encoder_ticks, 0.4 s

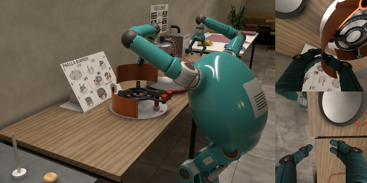R joints 128 109 -65 117 119 -109 26, 379 -359 237, 3 2 -100, 95 31 4, 45, tips 0 -32 146, 12 31 146, -12 31 147. L joints 146 62 -85 110 -76 102 -151, 480 138 221, 25 24 -94, -68 74 1, 0, tips 0 7 144, 12 -6 146, -12 -6 145. Torso joints 350. Base. Camera -632 1361 650, 64 -69 -34, -73 -68 1
3508,3284,1305,3378,3406,813,2344,45,0,-32,146,12,31,146,-12,31,147,3713,2754,1082,3299,1179,3206,332,0,0,7,144,12,-6,146,-12,-6,145,350,0,0,2048

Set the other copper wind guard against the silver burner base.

3507,3285,1305,3379,3406,814,2344,46,0,-32,146,12,31,146,-12,32,147,3667,2755,1082,3409,1133,3142,341,0,0,-20,126,12,18,133,-12,16,133,351,0,0,2048
